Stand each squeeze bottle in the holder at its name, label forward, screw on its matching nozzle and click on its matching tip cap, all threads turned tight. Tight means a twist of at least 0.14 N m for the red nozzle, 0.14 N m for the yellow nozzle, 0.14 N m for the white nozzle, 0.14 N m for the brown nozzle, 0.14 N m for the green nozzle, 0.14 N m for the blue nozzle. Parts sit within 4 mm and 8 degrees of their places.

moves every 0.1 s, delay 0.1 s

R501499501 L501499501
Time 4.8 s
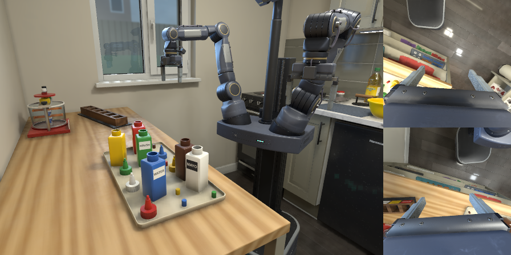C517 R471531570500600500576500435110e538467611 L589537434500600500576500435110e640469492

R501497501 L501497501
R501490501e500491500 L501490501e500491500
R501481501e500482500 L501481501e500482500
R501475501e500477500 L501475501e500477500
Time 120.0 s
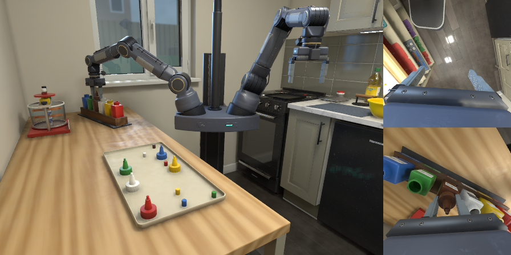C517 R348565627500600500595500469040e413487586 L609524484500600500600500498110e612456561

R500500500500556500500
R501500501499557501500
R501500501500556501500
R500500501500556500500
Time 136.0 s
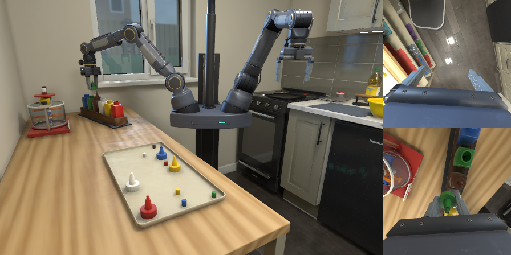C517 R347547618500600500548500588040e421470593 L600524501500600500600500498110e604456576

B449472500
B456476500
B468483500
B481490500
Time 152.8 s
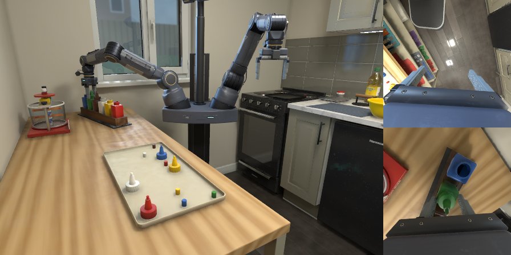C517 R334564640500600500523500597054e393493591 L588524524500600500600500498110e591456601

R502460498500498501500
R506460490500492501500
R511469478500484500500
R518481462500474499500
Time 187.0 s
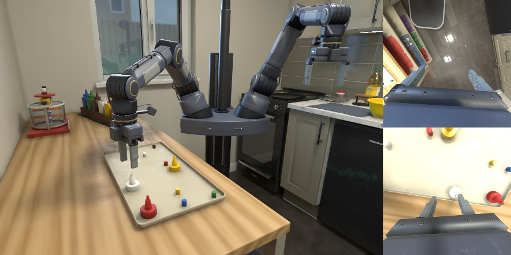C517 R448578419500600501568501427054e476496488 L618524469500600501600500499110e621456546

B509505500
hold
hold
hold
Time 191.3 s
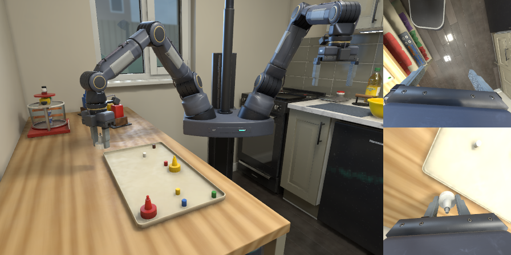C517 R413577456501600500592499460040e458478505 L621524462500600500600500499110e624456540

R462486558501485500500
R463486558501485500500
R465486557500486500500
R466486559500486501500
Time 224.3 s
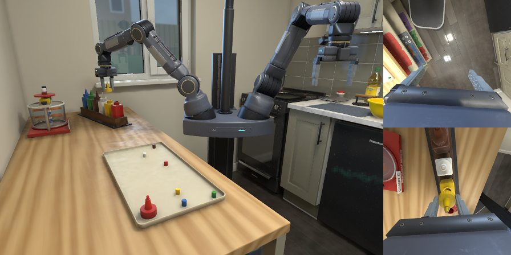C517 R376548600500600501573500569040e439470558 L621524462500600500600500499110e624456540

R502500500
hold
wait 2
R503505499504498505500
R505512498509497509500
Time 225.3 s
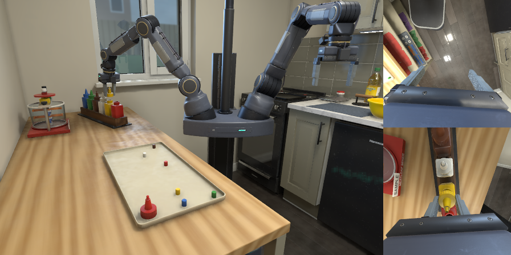C517 R378555599487598513570500572040e447465555 L621524462500600500600500499110e624456540

R498507503
R497503505499500499500
R498501504496500496500
R499501502492500491500
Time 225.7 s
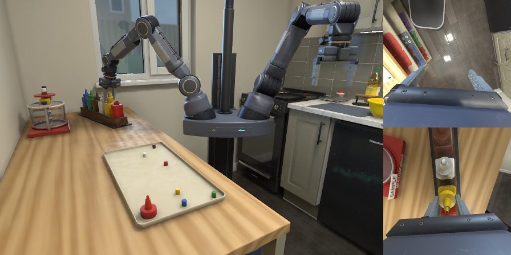C517 R377561600483597516568500573040e446466555 L621524462500600500600500499110e624456540

R500502501489500488500
R500503501488500488500
R501502500492500492500
hold
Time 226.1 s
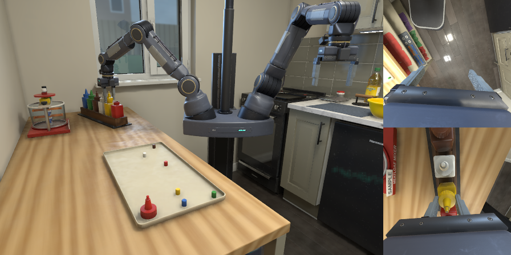C517 R377562600497600503568500573040e438472558 L621524462500600500600500499110e624456540

hold
R501499501
hold
R501501501e497502497
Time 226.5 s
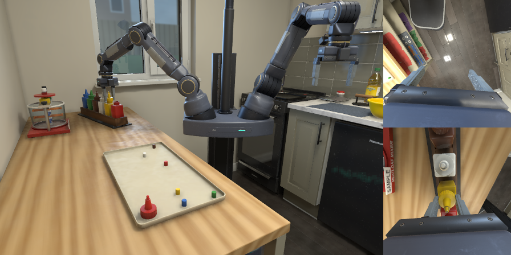C517 R377562600500600500568500573040e436473559 L621524462500600500600500499110e624456540

R502504500500501500500
R502505499500516500500
R501502500500537500500
R500502500500552499500
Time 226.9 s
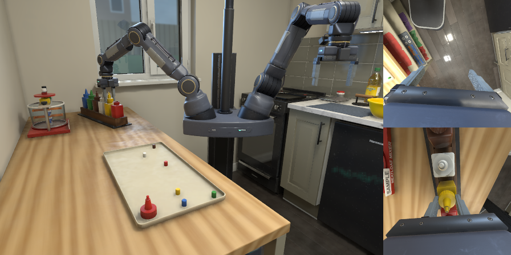C517 R377563600500600500574500568040e436474558 L621524462500600500600500499110e624456540

R500502500500557499500
R500502500500557500500
R500502500500557500500
R500502500500557500500
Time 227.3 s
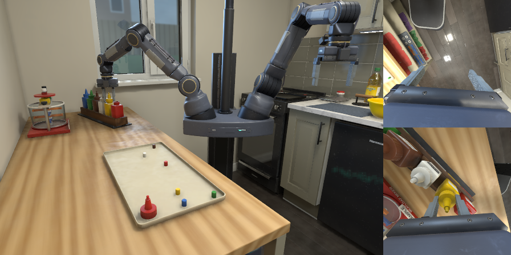C517 R377563600500600500600500500040e434475555 L621524462500600500600500499110e624456540

R500502500499557500500
R500502501499557500500e493509490
R500502501499557500500
R500502501500557499500
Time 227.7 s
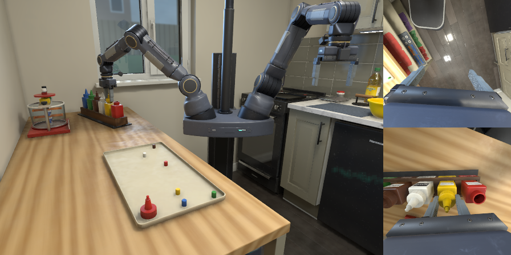C517 R376563600500600500570500428040e432478552 L621524462500600500600500499110e624456540

R500502501500557500500
R500502501500558500500
R501502501499557500500
R501502501499558500500e493511490
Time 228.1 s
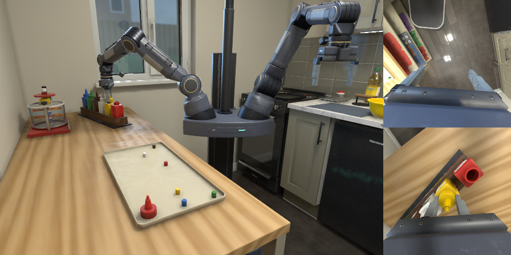C517 R376563600500600500498500400040e430481548 L621524462500600500600500499110e624456540

R501502501500557500500
R501502501500557500500
R501502501500557500500
R501502501500557501500e494511491
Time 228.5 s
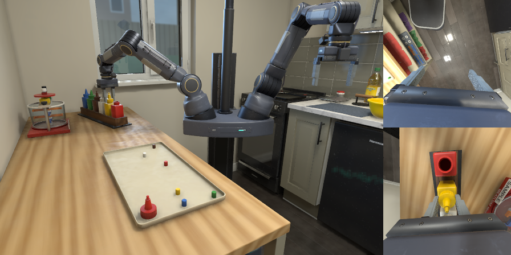C517 R376563600500600500434500425040e427485545 L621524462500600500600500499110e624456540

R501502501500556501500
R501502501500557500500
R501502501500556500500e494512491
R501502501500558501500
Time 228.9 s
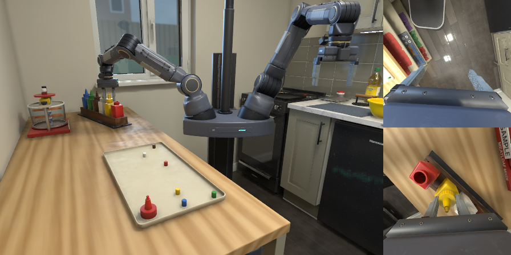C517 R377564600500600500400500504040e425489542 L621524462500600500600500499110e624456540

R501502500500558501500
R501502500500557500500e495514492
R501502500500557500500
R501502500501557500500
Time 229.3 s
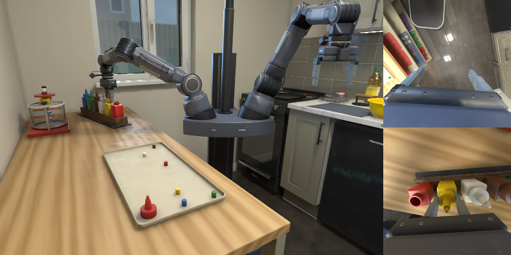C517 R377564600500600500434500575040e423493539 L621524462500600500600500499110e624456540

R501502500501556500500e495513493
R501502500500556500500
R501502500500557500500
R500502500500558500500e495514494
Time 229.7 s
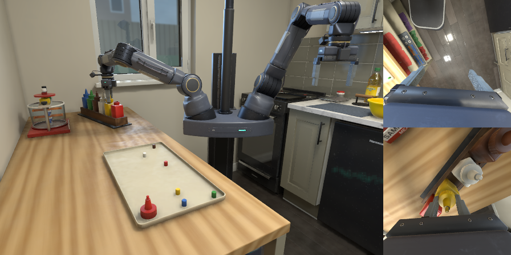C517 R377564600500600500506500600040e421498536 L621524462500600500600500499110e624456540

R500502500500557500500
R500502500500541499500
R501502501500520500500
hold
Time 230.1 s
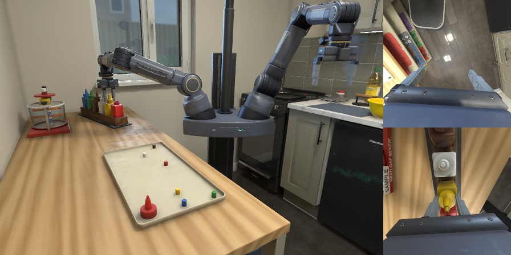C517 R377564600500600500571500570040e420502535 L621524462500600500600500499110e624456540

hold
R501500501500500500500
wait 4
R501499501
hold
hold
hold
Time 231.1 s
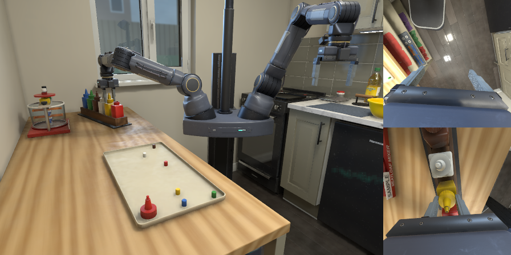C517 R377564600500600500574501567040e420502535 L621524462500600500600500499110e624456540

R501499501500500500510
R501499501500500500508
hold
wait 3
R501500500500492500500
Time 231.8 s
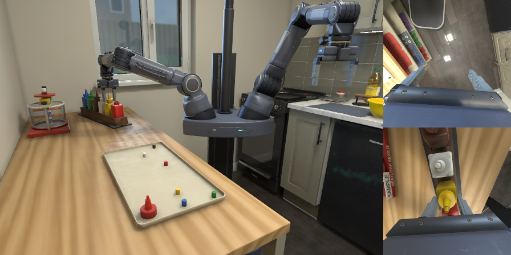C517 R377564600500600500574500567048e420502535 L621524462500600500600500499110e624456540

R501501501500470499500
R500501501500451500500e503492503
R500500501500442500500
R501500501500440500500
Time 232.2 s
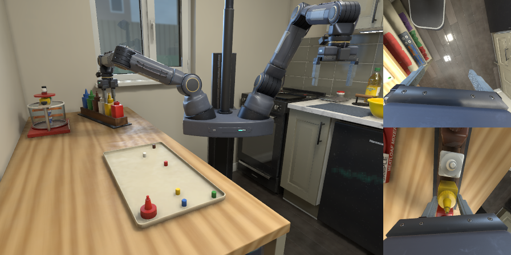C517 R377564600501600500553500585048e420500536 L621524462500600500600500499110e624456540

R501499501500439500500e505488504
R501499501500440501500
R501499500500440500500
R501499501500441500500e505488506
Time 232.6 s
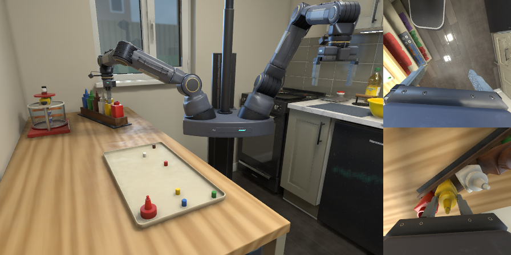C517 R377565600500600500462500593048e422495537 L621524462500600500600500499110e624456540

R501499501500441500500
R501499500500441500500
R501499500500439500500e505488507
R501499501500440500500
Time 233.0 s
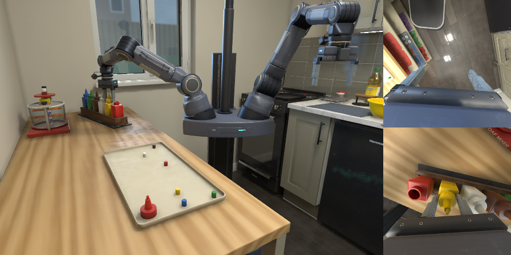C517 R377564600500600500406500534048e425490540 L621524462500600500600500499110e624456540

R501500501500440500500
R501499501499440500500
R501499501500440500500e505491509
R501499501500440500500
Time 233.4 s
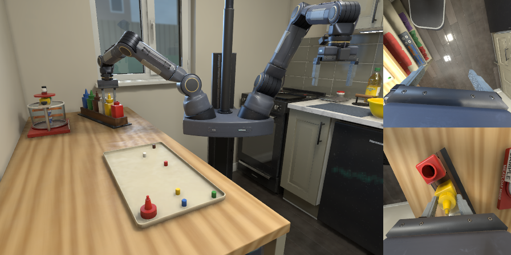C517 R377565600500600500408500461048e427485544 L621524462500600500600500499110e624456540

R501500500500441500500
R501499501500440500500
R501499501500441500500
R501499501500439500500e504494508
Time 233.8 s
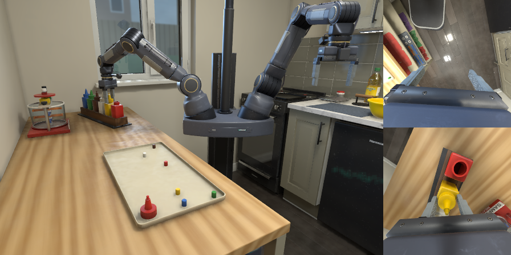C517 R377565600500600500478500402048e430481548 L621524462500600500600500499110e624456540

R501499501500440500500
R501499500500440500500
R501499500500440500500
R501499501500440500500
